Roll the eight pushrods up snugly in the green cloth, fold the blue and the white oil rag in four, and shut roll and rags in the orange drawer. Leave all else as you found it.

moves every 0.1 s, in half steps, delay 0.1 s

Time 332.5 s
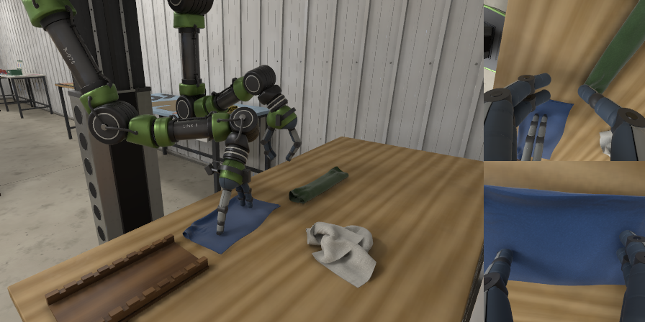C520 R493604430500600501544499590126t500425645i512574646m488574647e414546452 L528579476500600500592500461033t500526646i512475647m488475646e453552539

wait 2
R497500500500498500500
R498500499500494500500
R498502499500490500500
R498502499500484500500
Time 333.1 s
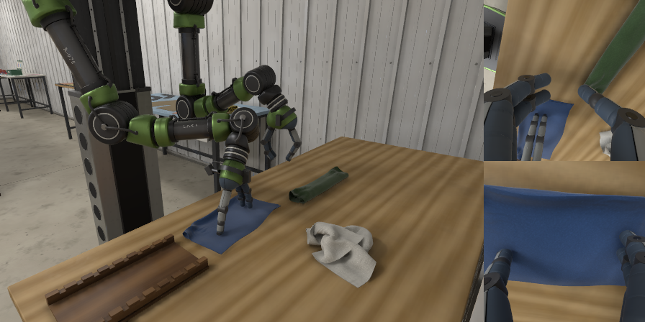C520 R493604430500600500543500590126t500425645i512574646m488574647e414546452 L528579477500600500592500461033t500526646i512475647m488475646e453552539

R497500500500480500500
R499500502500476500500
R499500502500474500500
R500500500501472498500i500499500
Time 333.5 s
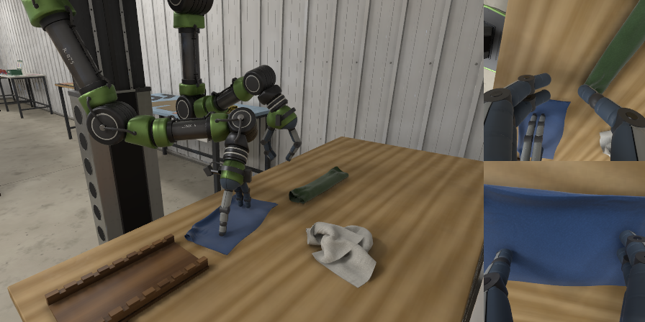C520 R493604430500600500534500594126t500424645i512574646m488574647e413547452 L528579476500600500592500461033t500526646i512475647m488475646e453552539

R498502499501472498500
R498500499500472500500
R498500499500472500500t500501501
R498500499500472500500
